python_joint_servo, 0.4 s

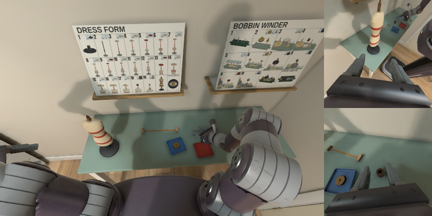R joints 32 11 84 76 -69 -49 -169, 435 -237 60, 69 40 -61, 50 -87 -1, 47. L joints 80 34 7 93 -148 -89 -151, 232 471 276, 42 -67 -61, -85 -53 0, 71. Torso joints 729. Base. Camera 18 -2 799, 63 -3 -77, -4 -100 0
right.servo_j([0.558, 0.192, 1.469, 1.328, -1.201, -0.855, -2.945])
right.gripper.move(0.047)
left.servo_j([1.393, 0.600, 0.124, 1.624, -2.579, -1.560, -2.641])
left.gripper.move(0.071)
torso.move(0.729)
base.move(0.000, 0.000, 0.000)

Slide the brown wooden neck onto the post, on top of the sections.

right.servo_j([0.552, 0.209, 1.467, 1.314, -1.190, -0.856, -2.943])
